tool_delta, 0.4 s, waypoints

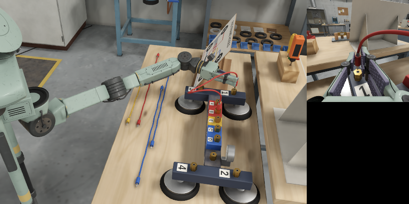R 372 852 1233, 87 8 -49, -49 0 -87, 13. Base. Camera 1023, 1 62 78, 100 -1 0

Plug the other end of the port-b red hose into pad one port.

R489501500500501499487 B500500500
